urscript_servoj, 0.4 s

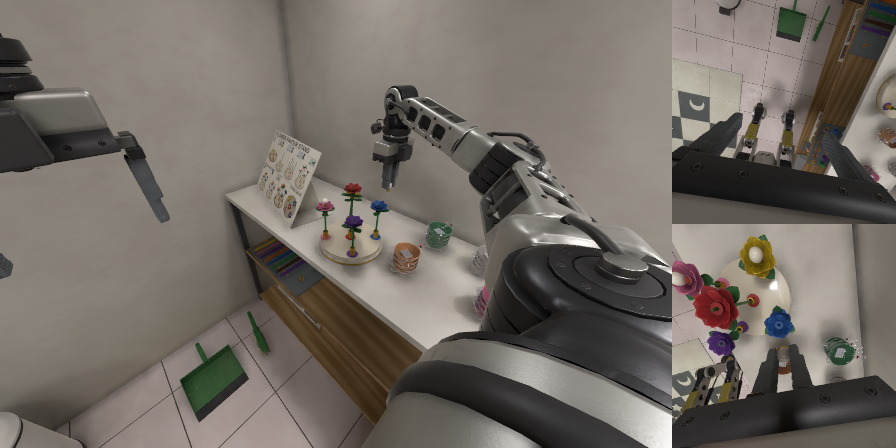R joints 82 74 -63 62 -102 107 -10, 415 -589 234, 0 0 -100, -7 -100 0, 16. L joints 125 9 -95 80 124 -96 71, 403 -14 370, 0 0 -100, 0 -100 0, 110. Torso joints 415. Base. Head -45 35. Camera 102 -62 505, 58 -58 -57, -71 -71 0
servoj([1.4391, 1.2865, -1.0956, 1.0809, -1.7754, 1.8600, -0.1727]) # right
rq_move(217) # right
servoj([2.1759, 0.1609, -1.6641, 1.3963, 2.1581, -1.6823, 1.2417]) # left
rq_move(0) # left
set_torso([0.415])
set_base([0.000, 0.000, 0.0000])
set_head([-0.7853, 0.6095])

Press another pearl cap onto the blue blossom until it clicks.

servoj([1.3943, 1.2881, -1.1052, 1.0983, -1.7555, 1.8112, -0.2546]) # right
rq_move(254) # right
